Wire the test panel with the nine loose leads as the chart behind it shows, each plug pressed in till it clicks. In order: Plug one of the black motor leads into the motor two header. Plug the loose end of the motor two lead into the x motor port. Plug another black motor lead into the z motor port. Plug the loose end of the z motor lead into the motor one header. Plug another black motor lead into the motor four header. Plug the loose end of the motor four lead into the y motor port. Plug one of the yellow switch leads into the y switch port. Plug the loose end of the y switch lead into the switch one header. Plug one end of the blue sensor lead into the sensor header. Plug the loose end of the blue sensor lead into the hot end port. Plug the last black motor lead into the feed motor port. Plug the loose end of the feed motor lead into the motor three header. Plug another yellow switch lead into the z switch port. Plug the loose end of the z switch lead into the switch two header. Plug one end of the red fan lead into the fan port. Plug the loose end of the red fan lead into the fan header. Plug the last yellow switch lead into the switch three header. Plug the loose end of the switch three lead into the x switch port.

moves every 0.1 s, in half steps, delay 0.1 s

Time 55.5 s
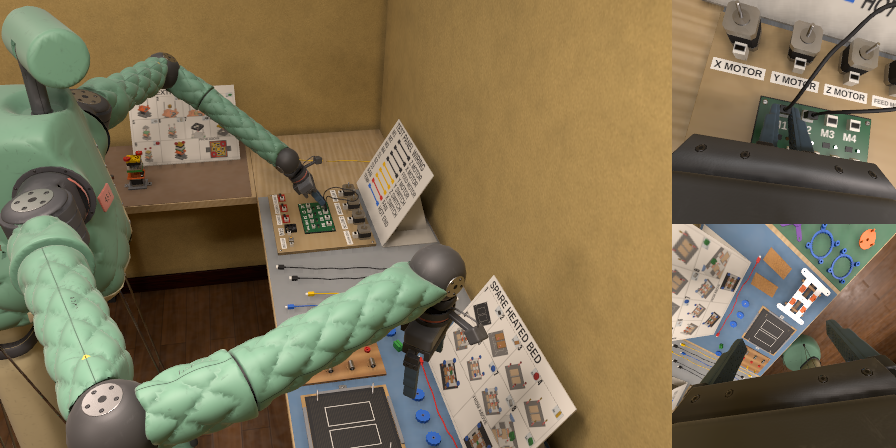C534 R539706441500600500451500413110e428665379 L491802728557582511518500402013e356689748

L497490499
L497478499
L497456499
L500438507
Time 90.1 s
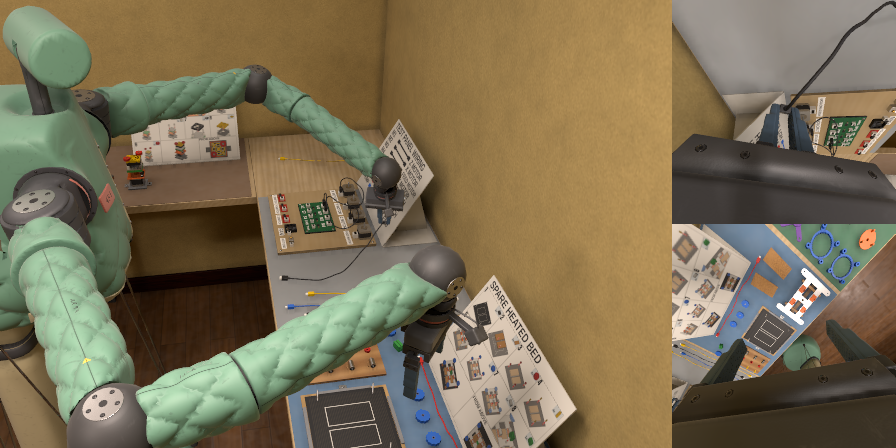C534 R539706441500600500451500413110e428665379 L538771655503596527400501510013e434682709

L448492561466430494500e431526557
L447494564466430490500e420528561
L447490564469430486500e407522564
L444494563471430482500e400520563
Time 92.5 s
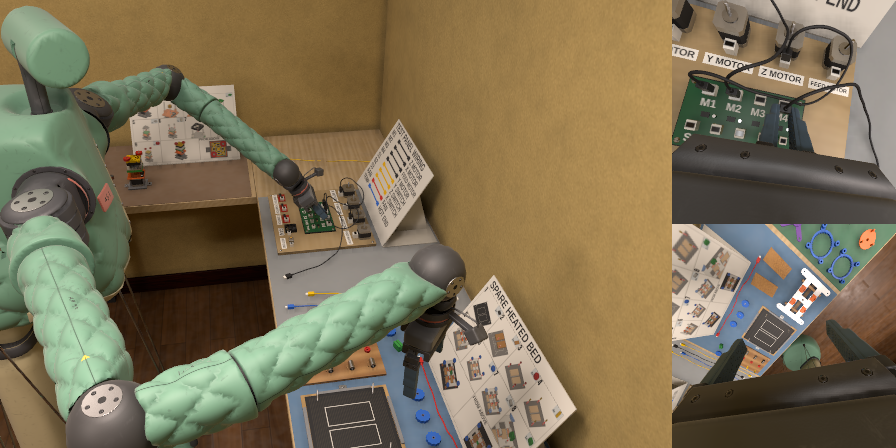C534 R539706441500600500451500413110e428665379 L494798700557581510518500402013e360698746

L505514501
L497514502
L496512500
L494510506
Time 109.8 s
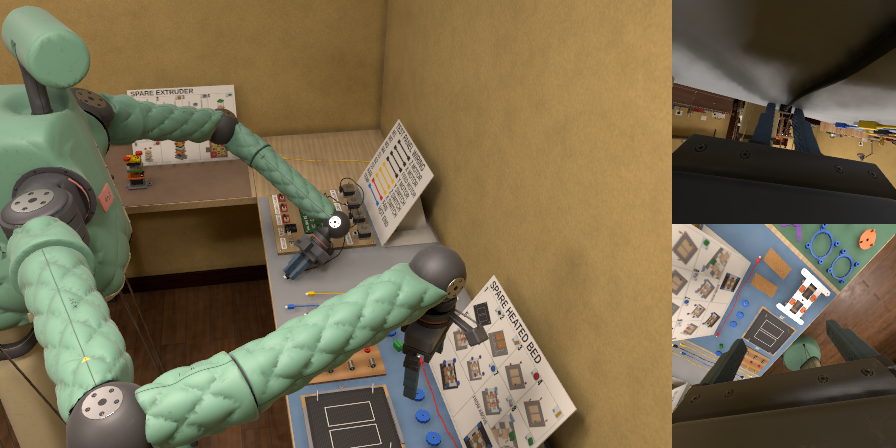C534 R539706440500600500451500413110e428665379 L465809633432557454556500417017e405724720

hold
hold
hold
L502476508e512484500
L509448520502502496500e508470509
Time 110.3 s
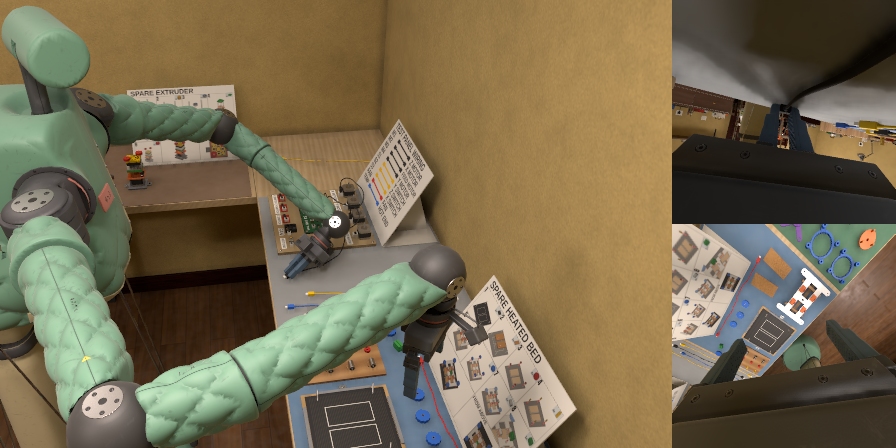C534 R539706441500600500451500413110e428665379 L465809633432557454556500417013e405724720

L520420542507504489500e500452521
L526408559512506481500
L535402575518508471500
L537412583521510465500
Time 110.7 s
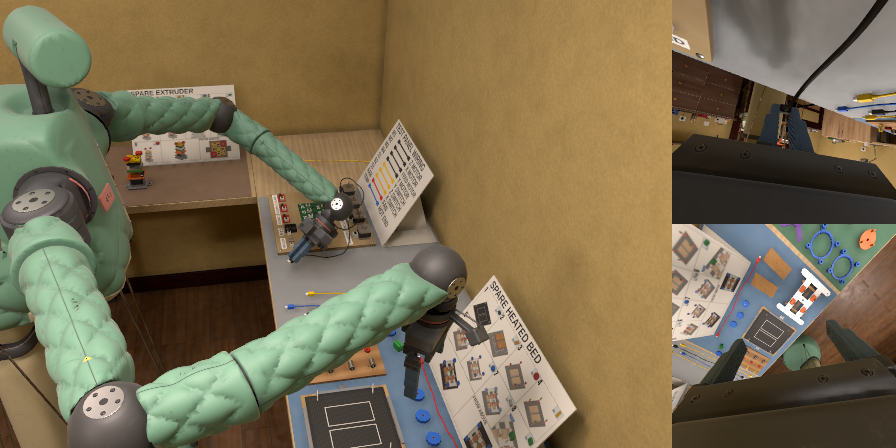C534 R539706441500600500451500413110e428665379 L469795641435564459554500416013e403714726

L543422593523512461500
L546436598524514458500e481438527
L548450602524514454500
L546462603524514451500
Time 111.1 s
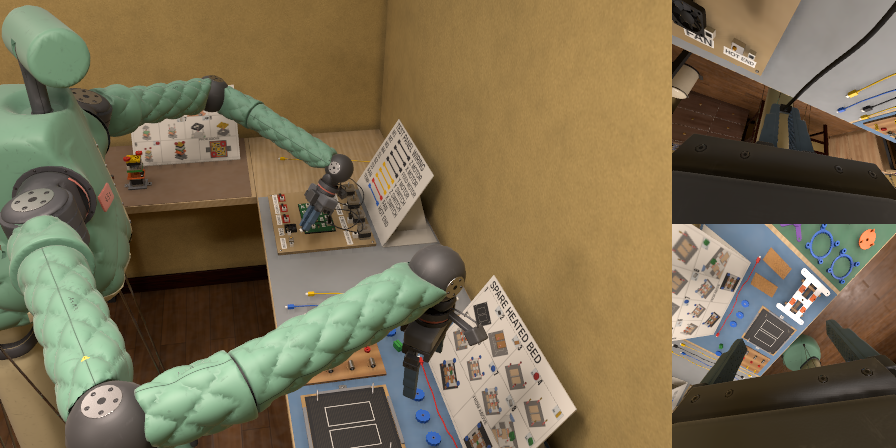C534 R539706440500600500451500413110e428665379 L478779659454585476547500412013e397699734

L546472605523514449500
L546478605521514448500
L547480607520514447500
L547482607520514447500e448480521
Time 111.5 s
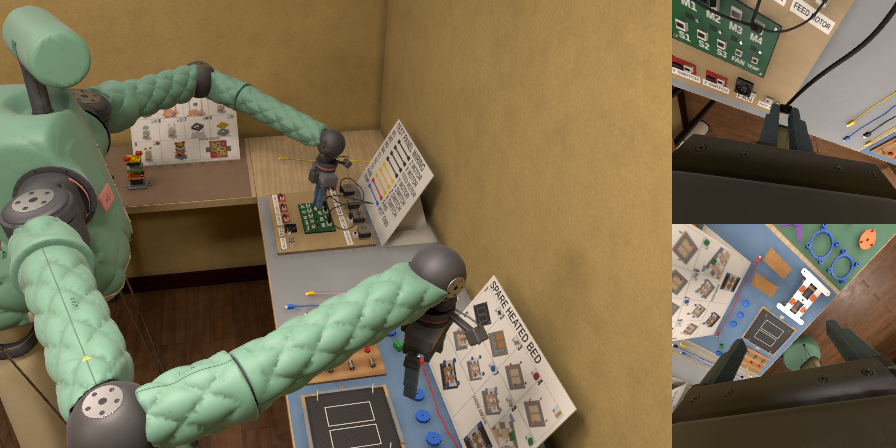C534 R539706441500600500451500413110e428665379 L488773681486599494537500407013e385691740

L547486612518514448500
L547490612516514449500
L544504611513514451500
L544520611511512452500
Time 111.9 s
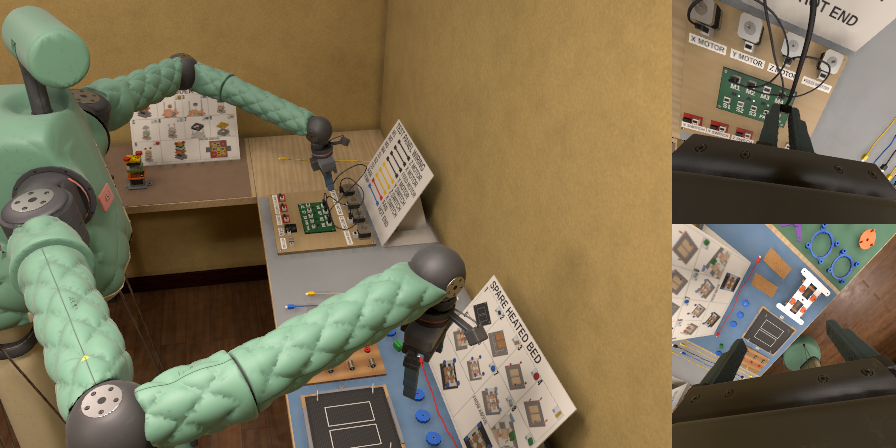C534 R539706441500600500451500413110e428665379 L498770703522597506528500404013e371688745

L533552599510510457500
L524580584508508463500e486526499
L511594554504506475500
L504592530503504485500
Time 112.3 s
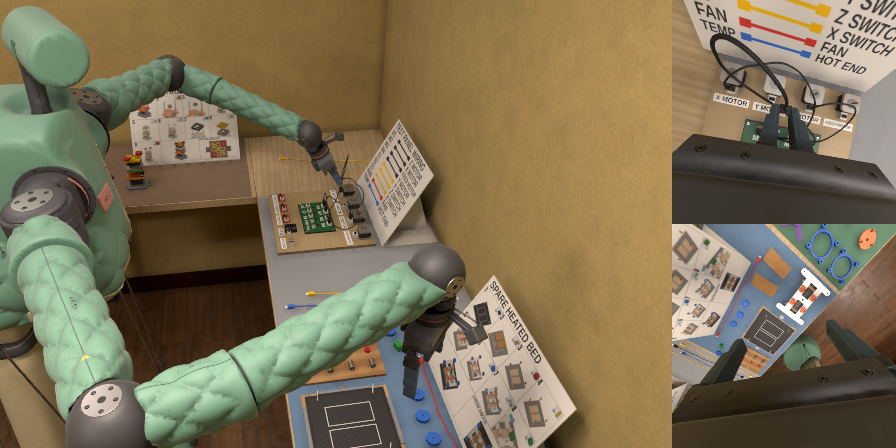C534 R539706441500600500451500413110e428665379 L506780724551585510520500402013e361691747

L500578512
L498558504
L497528499
hold
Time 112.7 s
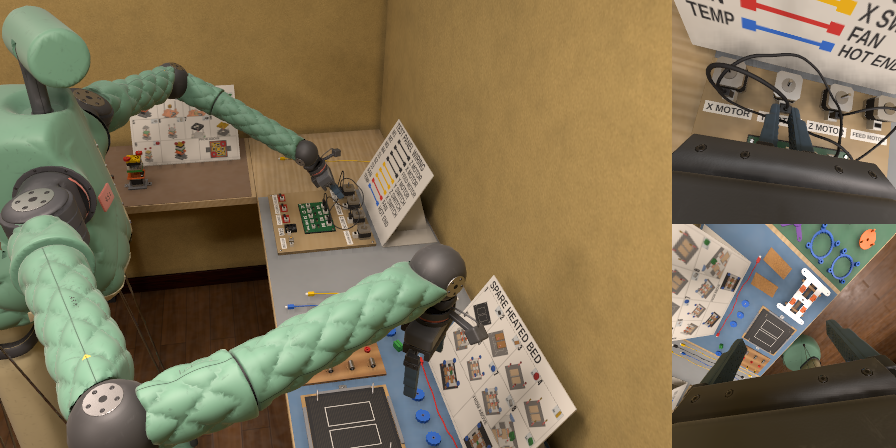C534 R539706441500600500451500413110e428665379 L507796729557582510518500402013e363697746

hold
hold
hold
hold
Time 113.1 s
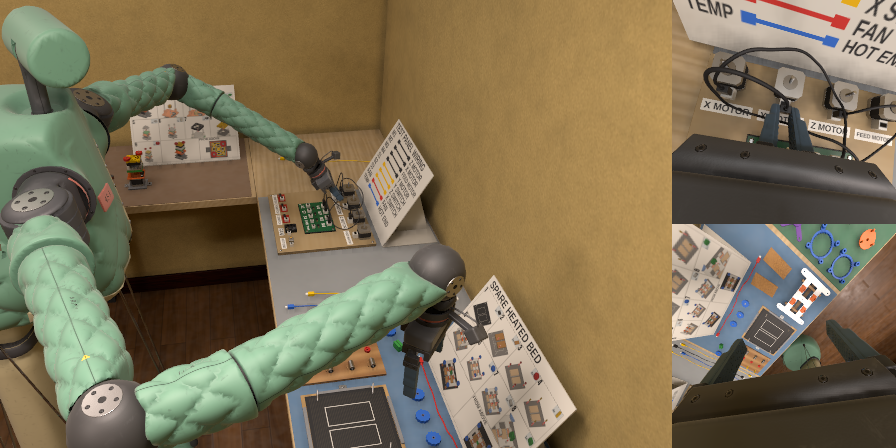C534 R539706441500600500451500413110e428665379 L507797729557582510518500402013e363697746

L499498498
L499498498
hold
hold
L510502501
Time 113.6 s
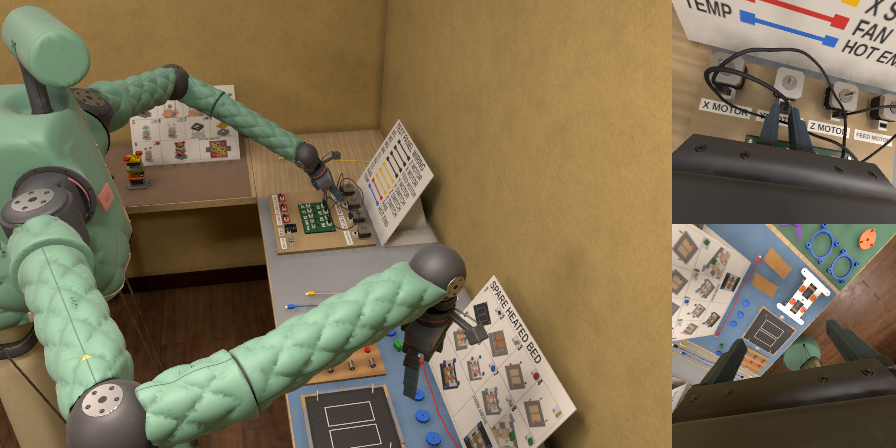C534 R539706441500600500451500413110e428665379 L507797728557582510518500402013e363697746

L520508502
L517512502
L505514501
L497514499
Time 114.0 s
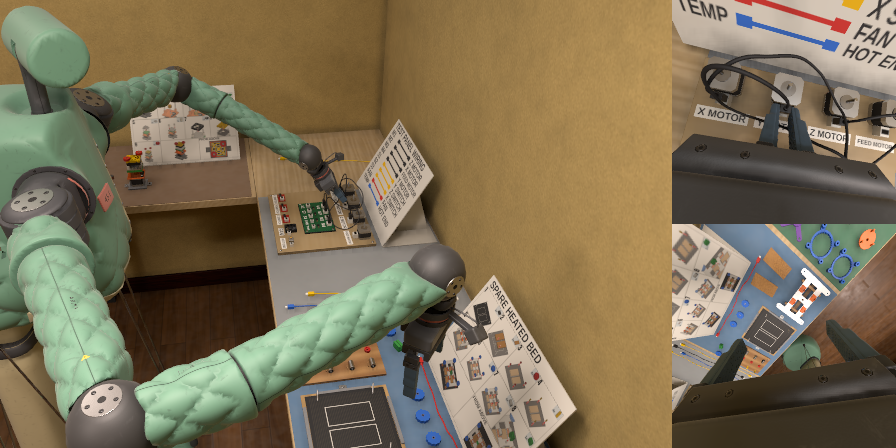C534 R539706441500600500451500413110e428665379 L510799729557582510518500402013e366699745

L496512500
L496510505
L496512509
L497514499
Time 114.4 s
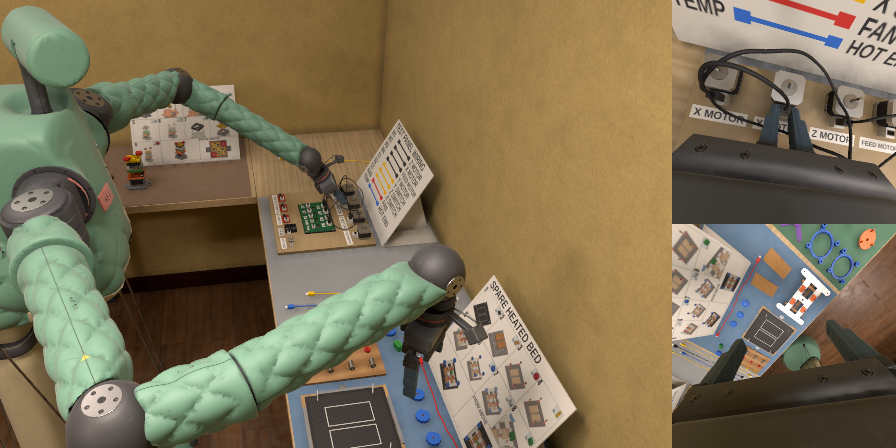C534 R539706441500600500451500413110e428665379 L510801729557581510518500402013e367700744

L498516492e525508492
L498518497
L496518505
L494522506
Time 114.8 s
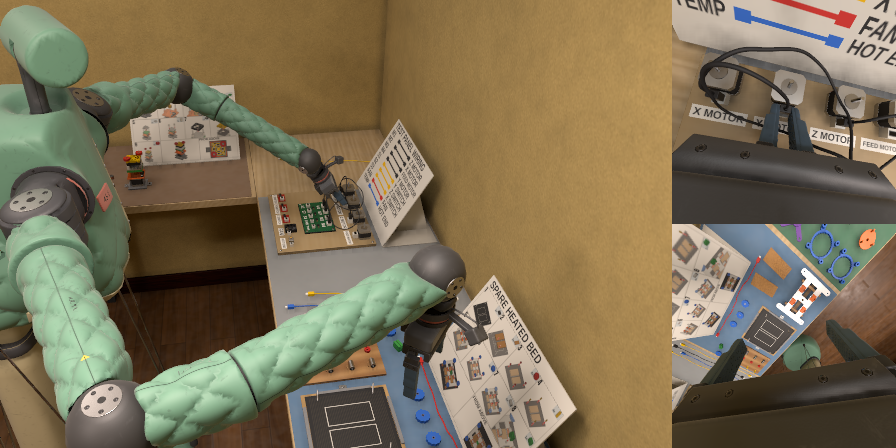C534 R539706441500600500451500413110e429665379 L510801729558581511518501402013e367700744

L494524501
hold
hold
L497506499
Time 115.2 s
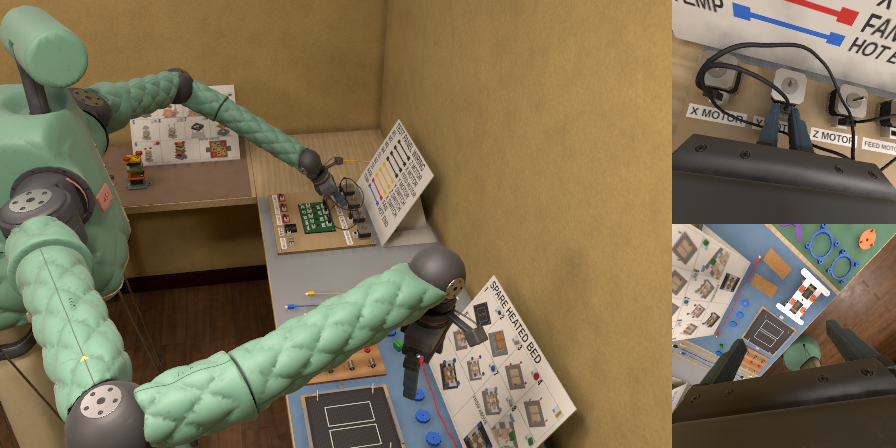C534 R539706440500600500451500413110e429665379 L510803729558581511518500402013e367700744

L497498499
L498496501
hold
hold
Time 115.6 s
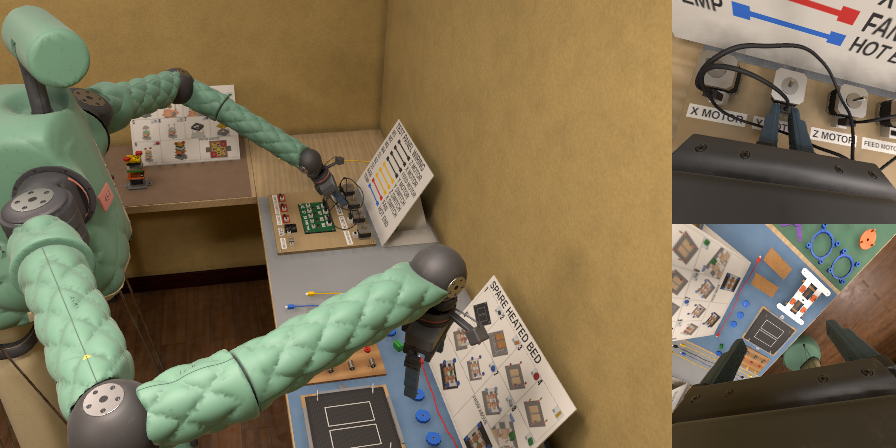C534 R539706441500600500451500413110e429665379 L510803729557582510518500402013e367700744

hold
L497496499500500500511
hold
hold
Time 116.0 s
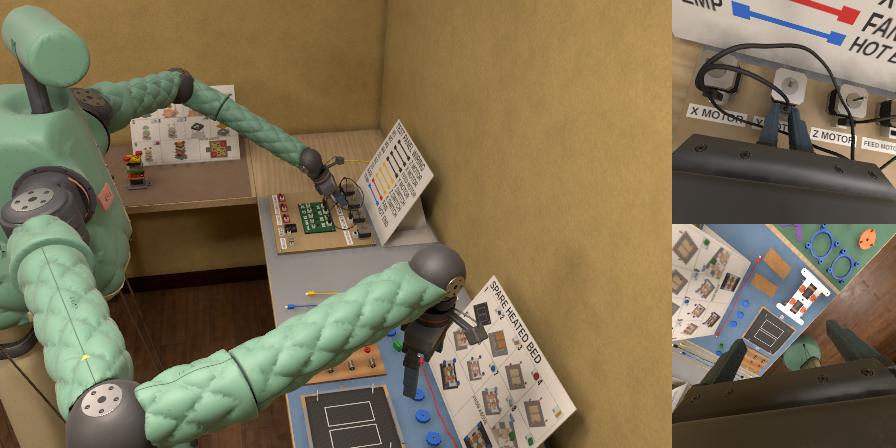C534 R539706441500600500451500413110e428665379 L510802729557582510518500402020e367700744

hold
L496496500
L486490499
L475480496
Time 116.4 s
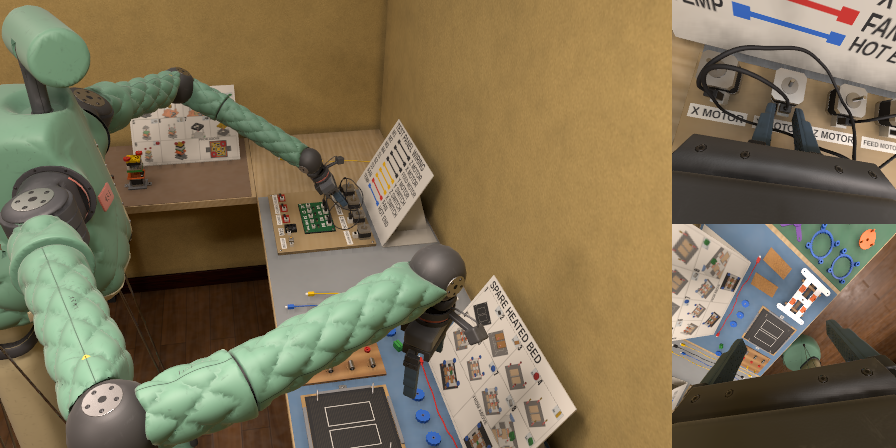C534 R539706441500600500451500413110e428665379 L510802729557582510518500402024e367699744

L474454495
L481426491500502500500
L501402474499512505500
L520398451498526513500
